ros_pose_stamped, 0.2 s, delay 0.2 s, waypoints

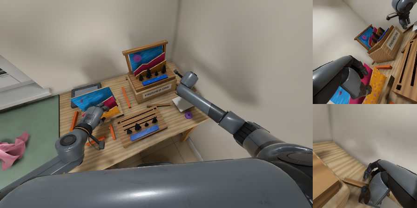R 644 -238 24, 21 22 -95, 60 -80 -5, 9, tips 17 28 107, 26 64 109, 6 44 75, -13 40 67. L 409 240 114, 50 3 -87, -84 25 -48, 29, tips 17 -24 123, 26 -69 124, 6 -70 124, -13 -40 66. Base. Head -4 57. Camera 120 -5 638, 54 -4 -84, -8 -100 0
right_pose: {position: {x: 0.6436, y: -0.2376, z: 0.0244}, orientation: {x: -0.939, y: -0.308, z: -0.137, w: 0.073}}
right_gripper: {position: 0.0093}
right_thumb: {thumb_x: 0.0173, thumb_y: 0.0280, thumb_z: 0.1074}
right_index: {index_x: 0.0255, index_y: 0.0642, index_z: 0.1087}
right_middle: {middle_x: 0.0056, middle_y: 0.0436, middle_z: 0.0745}
right_ring: {ring_x: -0.0131, ring_y: 0.0400, ring_z: 0.0667}
left_pose: {position: {x: 0.4092, y: 0.2405, z: 0.1135}, orientation: {x: -0.594, y: 0.762, z: -0.149, w: 0.213}}
left_gripper: {position: 0.0286}
left_thumb: {thumb_x: 0.0167, thumb_y: -0.0244, thumb_z: 0.1233}
left_index: {index_x: 0.0256, index_y: -0.0694, index_z: 0.1243}
left_middle: {middle_x: 0.0056, middle_y: -0.0697, middle_z: 0.1242}
left_ring: {ring_x: -0.0131, ring_y: -0.0402, ring_z: 0.0664}
base: {forward: 0.0000, left: 0.0000, turn_left: 0.000}
head: {pan: -0.076, tilt: 1.003}

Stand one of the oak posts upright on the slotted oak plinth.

right_pose: {position: {x: 0.6456, y: -0.2377, z: 0.0204}, orientation: {x: -0.940, y: -0.301, z: -0.143, w: 0.077}}
right_gripper: {position: 0.0096}
right_thumb: {thumb_x: 0.0172, thumb_y: 0.0278, thumb_z: 0.1074}
right_index: {index_x: 0.0255, index_y: 0.0645, index_z: 0.1088}
right_middle: {middle_x: 0.0056, middle_y: 0.0436, middle_z: 0.0746}
right_ring: {ring_x: -0.0130, ring_y: 0.0400, ring_z: 0.0668}
left_pose: {position: {x: 0.4094, y: 0.2398, z: 0.1130}, orientation: {x: -0.594, y: 0.762, z: -0.149, w: 0.213}}
left_gripper: {position: 0.0289}
left_thumb: {thumb_x: 0.0164, thumb_y: -0.0244, thumb_z: 0.1229}
left_index: {index_x: 0.0254, index_y: -0.0696, index_z: 0.1243}
left_middle: {middle_x: 0.0056, middle_y: -0.0689, middle_z: 0.1241}
left_ring: {ring_x: -0.0133, ring_y: -0.0402, ring_z: 0.0660}
base: {forward: 0.0000, left: 0.0000, turn_left: 0.001}
